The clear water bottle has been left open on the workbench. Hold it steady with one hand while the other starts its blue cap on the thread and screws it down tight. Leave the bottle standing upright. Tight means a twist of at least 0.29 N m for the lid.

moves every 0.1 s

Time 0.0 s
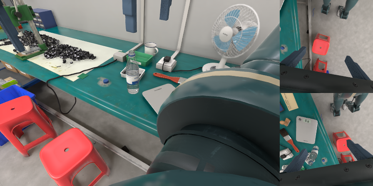C542 R506523328500600499438500421110e576489312 L434530299500600500439500421110e422488226

hold
R500502500 L500502500
R500507500e500507500 L500507500e500507500
R500513500e500514500 L500514500e500514500
R500520500e500520500 L500520500e500520500
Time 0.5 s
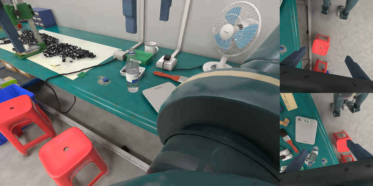C542 R506523328500600499438500421110e576489312 L433530299500600500439500421110e422488226

R500525500e501522501 L500524500e499522500
R500526500e501523502 L500526500e498523500
R500523500e501522501 L500524500e499522500
R500521500e500521500 L500521500e500521500
R500521500e500521500 L500520500e501521500
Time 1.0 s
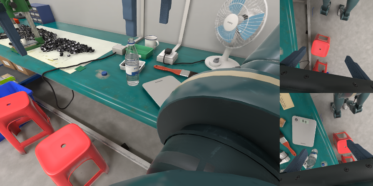C542 R506525327500600499438500421110e576488312 L434532299500600500439500421110e421488226

R500521500e500521500 L500520500e501521500
R500520500e500521500 L500521500e500521500
R500520500e500520500 L500520500e500521500
R500521500e500520500 L500521500e500521500
R500521500e500521500 L500521500e500521500
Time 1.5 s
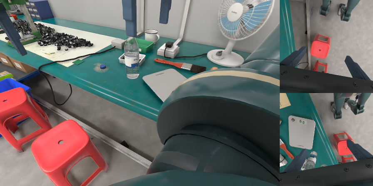C542 R506525328500600499438500421110e576488312 L434532299500600500439500421110e421488226

R500520500e500521499 L500520500e501521500
R500519500e500521499 L500519500e501521500
R500517500e499520498 L500517500e502520500
R500511500e499515498 L500512500e502516500
hold
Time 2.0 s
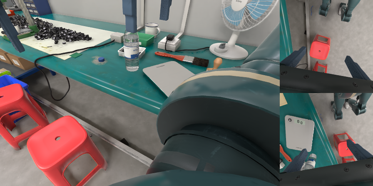C542 R506523327500600499438500421110e576489312 L433530299500600500439500421110e422488226

R500501500
hold
hold
hold
R498499509500503500460e497503508 L505505504501495495476
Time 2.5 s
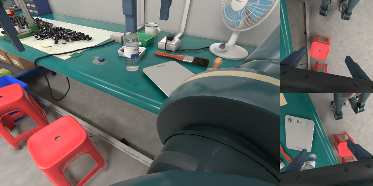C542 R506523328500600499438500421110e575489312 L433530299500600500439500421110e422488226

R496499519500506500460e493505515 L510510508502490489500
R493499532500509500460e488501515 L512513512503488486500
R491497540500511500500 L512512512503487485500
R490496546501513500500 L512512511503487485500
R489497549501514500500 L512513512503487486500
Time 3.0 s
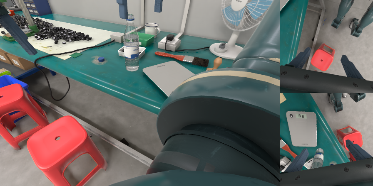C542 R502521345500600499426499433106e568488319 L439535305523597507459516410086e417493227

R489497550501514500460 L512512512503487486500
R490496550501514500460e471496516 L512511512503487486500
R489496549501514500460e469501519 L512512512504487485500
R489497549501514500467 L512512512504488485500
R489497549501514500500 L511511512503488486500
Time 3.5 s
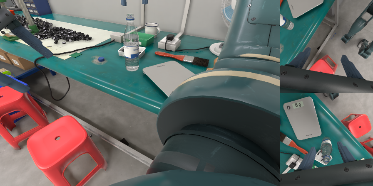C542 R495519373500600499410500457056e552486327 L447542312546586522490530405086e410500225

R489498549501514500500 L511510512503487486500
R489505545501514500500e462511520 L511510513503487485500
R491511538501512500500e469515520 L511511513503487485500
R495515526501509500500 L510511513503487486500
R497515512501506500500 L510509512503488487500
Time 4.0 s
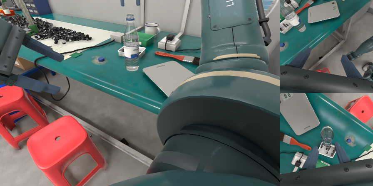C542 R491523392500600500403500476046e534492336 L452548318558572537518533407086e403507224

R499509504 L506505507502493492500
R500503501
hold
L500500500500500500500
R500501500
R499508499
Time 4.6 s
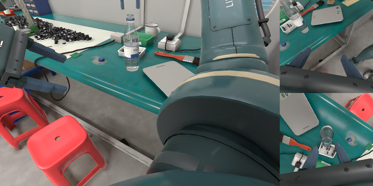C542 R491525393500600500402500478046e534492336 L453549320561567542527533409086e402509223

R498516498
R499521499
R499522500
R499519500
R500513500
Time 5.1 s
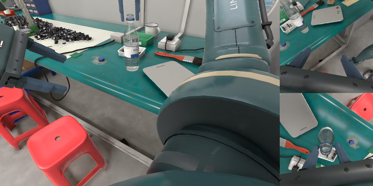C542 R490536392500600500402500478046e539494338 L453549320561567542527533409086e402509223

R501506500
R500502500
hold
R500500500500501500495
hold
R500500500500500500495
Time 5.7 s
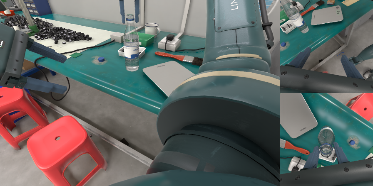C542 R490537392500600500402500479041e540495338 L453549320561567542526533409086e402509223

R500500500500499500495
R500500500500500500495
R500500500500500500495
R500500500500500500495
R500500500500500500495
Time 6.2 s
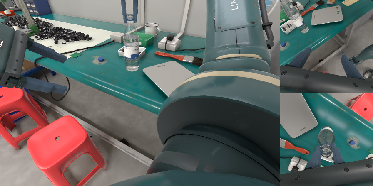C542 R490537392500600500402500479028e540495338 L453549320561567542526533409086e402509223

R500500500500500500495
hold
R500500500500500500495
R500500500500500500504
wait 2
R499493498 L504504506501495494500
R497486495500499500500 L508508512503489488500
R492481486500497500500 L510510514503487485500e493512499
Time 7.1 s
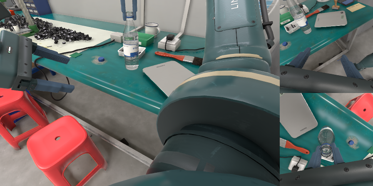C542 R490533391500600500403500478028e539494337 L456551323563559550539532414086e401511223

R488481476500496500500 L509508513503487485500
R484488468500496501500 L509508514503487486500
R481495464500496501500 L509508515503487486500
R481498462500496500500 L509507515503487486500
R481499461500496500500e504496494 L509507515503487485500
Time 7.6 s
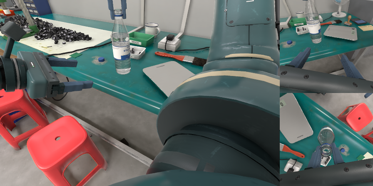C542 R481530373500600500404500471028e541489332 L460555331562540568565522427086e398519225

R480499461500495500500e503499498 L508506515504487485500
R480499462499495500500 L508506516504487486500
R480499462499496500500 L508504517503487486500
R481499462500496500500e496499499 L508504517503487486500
R483499466500496500500e496501501 L506502516503488487500
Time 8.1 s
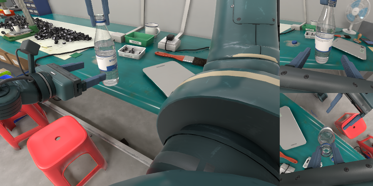C542 R472530355500600501407500464028e541487331 L464558339553522582583508444086e398529230

R486499472499497500500e495501502 L505502514503489488500
R489499478499498500500e495501502 L503501508502493493500
R493499485500498500500e497502502
R496499493 L500499500500500500500
hold
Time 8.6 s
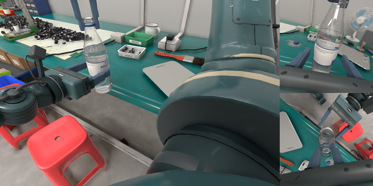C542 R467529345500600500408500460028e539487332 L466558343546514587588500453086e400535233

hold
hold
L502501508
L505502515500500500495
L507503516
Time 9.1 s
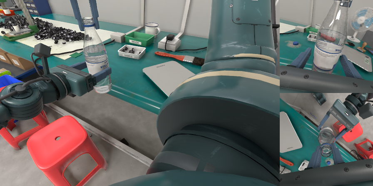C542 R467530345500600500408500460028e539487331 L467559347547514587588500453081e401535235

L506502513500500500495
L504501508
L502500503500500500495
hold
L500500499500500500495
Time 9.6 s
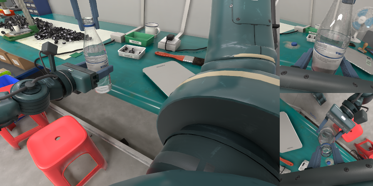C542 R467529345500600500408500460028e539487332 L469559349547514587588500453067e404537239

hold
L500500500500500500495
hold
L500500500500500500495
hold
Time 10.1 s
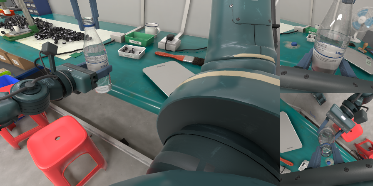C542 R467530345500600500408500460028e539487332 L469559349547514587588500453064e404537238

L500500500500500500495
hold
hold
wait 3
R500501500
R500503500
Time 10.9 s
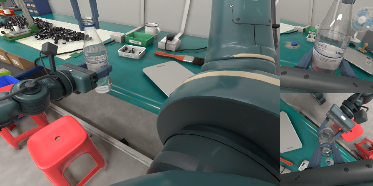C542 R467530345500600500408500460028e539487332 L469559349547514587588500453064e404537238

R500504500
R500504500 L500498500
R500504499
hold
hold
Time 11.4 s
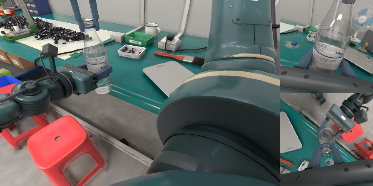C542 R467530345500600500408500460028e539488332 L469560349547514587588500453064e404537238

hold
R500500500
R500498500500500500524
R501498499
hold
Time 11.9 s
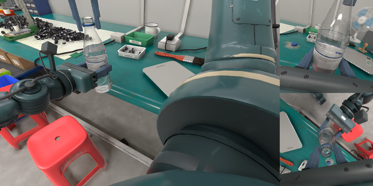C542 R467530345500600500408500460040e539487331 L469559350547514587588500453061e404536238

L500501499500500500495
hold
L500500500500500500495
R500498500 L500500500500500500504
R500490500
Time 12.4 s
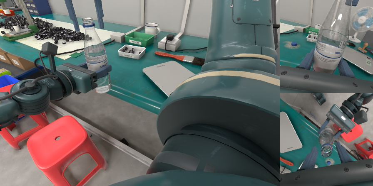C542 R467529345500600500408500460052e539487331 L469559349547514587588500453058e404537238

R499481502 L500499500500500500504
R496477512
R494479524501499501500
R490490539504497502500
R488500548506496503500
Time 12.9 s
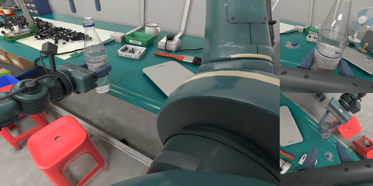C542 R464520354498600502409499458052e533486331 L469559350547514587588500453057e404536239

R487508552507496503500
R487511552507496504500e482515514
R487517551507496504500e485520517
R488524549507495504500e488520516
R490531544508495504500e494519514
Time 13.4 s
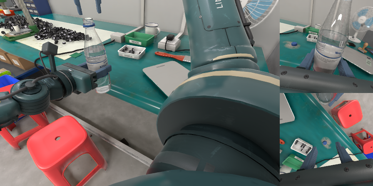C542 R458526378492599512412499452052e524494338 L469559349547514587588500453057e404536239

R491536538508496504500
R493542532508496504500 L500499499
R494546528507495504500
R494547525507495504500
R494547524507496504500
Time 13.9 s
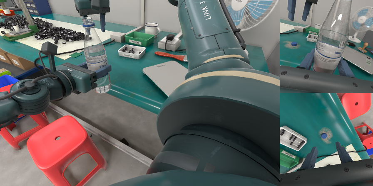C542 R453549398483595524418499443052e525504344 L469559349547514587588500453057e404536238

R495547524505497503500
R495547523503498502500
R494546520502499501500
R494542516
R494532511 L500499500
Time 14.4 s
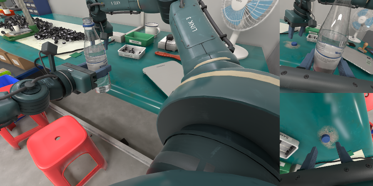C542 R450574409479593529419500441052e521514349 L469559349547514587588500453057e404536238

R496521507
R497510504
R499503501
hold
hold
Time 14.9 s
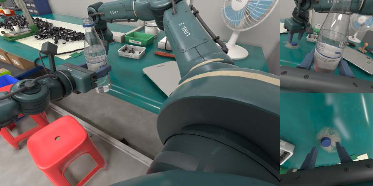C542 R448580411479593529419500441052e519518350 L469559349547514587588500453057e404536238

hold
hold
R498508502
R496516505500500500495
R496518505
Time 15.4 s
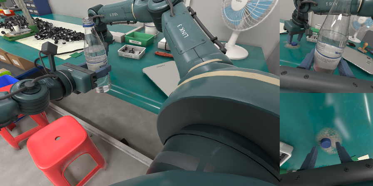C542 R448583412479593529419500441050e517519350 L469559349547514587588500453057e404536238

R497513504
R499507501500500500495
hold
R500500500500500500495
hold
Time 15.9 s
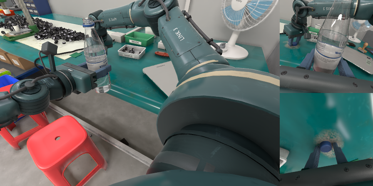C542 R447586413479593529419500441037e515522350 L469559349547514587588500453057e404536238

R500500500500500500495
hold
R500500500500500500495
hold
hold
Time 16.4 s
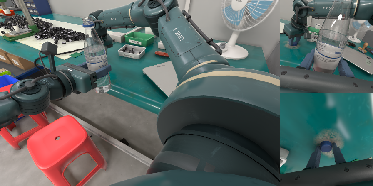C542 R447586413479593529419500441032e515522350 L469559349547514587588500453057e404536238

hold
hold
R502490497
R504479493
R506464487
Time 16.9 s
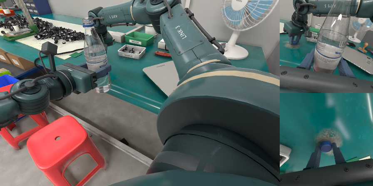C542 R448582412479593529419500441032e517519350 L469559349547514587588500453057e404536238

R507455483
R507449480
R506449478
R505449477
R505449477e512480491
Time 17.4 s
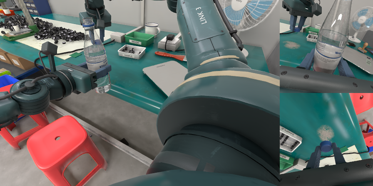C542 R451557401478593529419500441032e526505345 L469559349547514587588500453057e404536238

R505449477
R506449478
R505449477e505485490
R505449476e504488491
R506453472e505486490
